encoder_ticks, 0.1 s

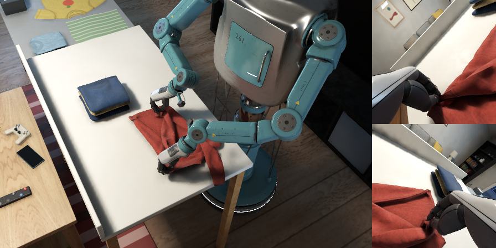R joints 39 27 -72 105 10 -112 118, 399 -177 39, 0 -1 -100, 56 -83 1, 0, tips 11 49 120, 22 54 124, 4 56 125. L joints 57 19 -81 72 33 -48 46, 548 58 27, -1 0 -100, -93 36 0, 0, tips 13 -48 121, 21 -55 125, 5 -57 125. Torso joints 419. Base. Camera 1027 643 1171, -45 -47 -76, -75 66 3
2491,2351,1233,3242,2161,770,3396,0,11,49,120,22,54,124,4,56,125,2698,2265,1130,2870,2418,1504,2567,0,13,-48,121,21,-55,125,5,-57,125,419,0,0,2048

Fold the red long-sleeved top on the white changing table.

2493,2352,1235,3232,2162,779,3392,0,19,75,104,19,32,112,4,44,118,2698,2265,1130,2869,2418,1504,2567,0,20,-75,105,20,-32,113,5,-44,118,419,0,0,2048
